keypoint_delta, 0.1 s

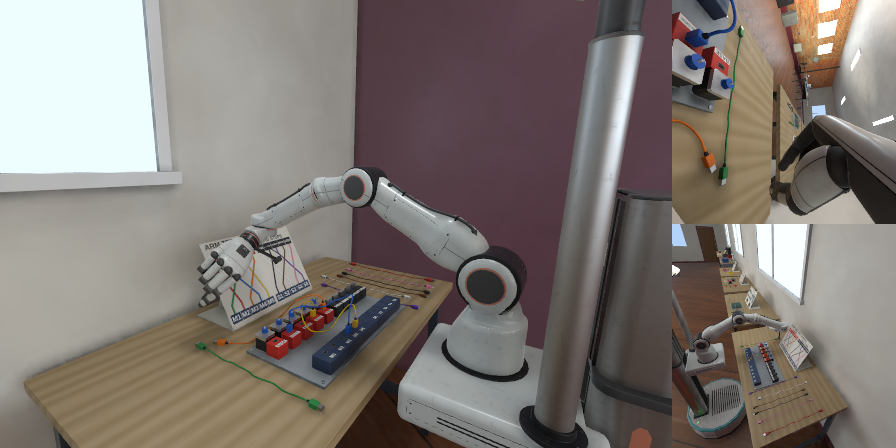R -364 383 849, -67 70 -24, 22 -12 -97, 9, tips 22 45 177, 22 88 178, 9 62 105, -14 57 94, -30 56 84. Base. Camera 533, 0 19 98, 100 -2 0

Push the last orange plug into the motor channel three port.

R499500501502502499503503499t500500500i500500500m500500500r500500500l501500500 B500500500
